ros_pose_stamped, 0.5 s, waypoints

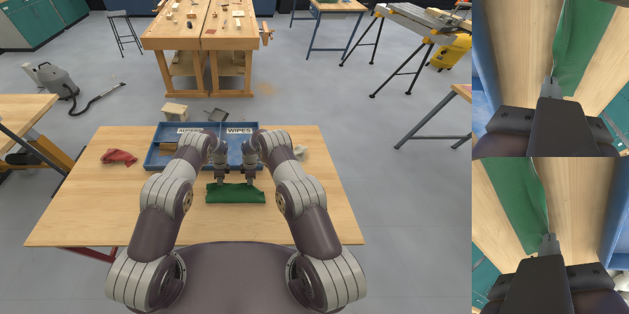R 498 -72 849, -18 -5 -98, 98 1 -18, 2. L 496 79 850, -20 4 -98, -98 0 20, 2. Base. Head 0 52. Camera 19 0 1675, 61 0 -79, 0 -100 0
right_pose: {position: {x: 0.4984, y: -0.0717, z: 0.8488}, orientation: {x: -0.699, y: -0.709, z: 0.081, w: 0.048}}
right_gripper: {position: 0.0017}
left_pose: {position: {x: 0.4961, y: 0.0792, z: 0.8501}, orientation: {x: 0.702, y: -0.705, z: -0.083, w: 0.057}}
left_gripper: {position: 0.0018}
base: {forward: 0.0000, left: 0.0000, turn_left: 0.000}
head: {pan: 0.000, tilt: 0.909}

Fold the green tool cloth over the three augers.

right_pose: {position: {x: 0.5102, y: -0.0714, z: 0.8401}, orientation: {x: -0.699, y: -0.709, z: 0.077, w: 0.043}}
right_gripper: {position: 0.0000}
left_pose: {position: {x: 0.5077, y: 0.0789, z: 0.8414}, orientation: {x: 0.705, y: -0.704, z: -0.072, w: 0.051}}
left_gripper: {position: 0.0000}
base: {forward: 0.0000, left: 0.0002, turn_left: 0.000}
